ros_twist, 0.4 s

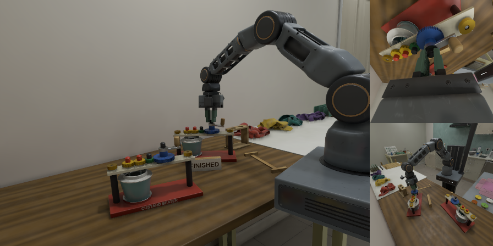R 594 -83 178, -5 13 -99, -92 -39 0, 14. Base. Camera -54 691 365, 71 -68 -19, -70 -71 -6

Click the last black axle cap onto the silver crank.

twist: {linear: {x: 0.000, y: 0.000, z: 0.008}, angular: {x: 0.00, y: -0.01, z: 0.00}}
gripper: {position: 0.029}
cmd_vel: {linear: {x: 0.000, y: 0.000}, angular: {z: 0.000}}
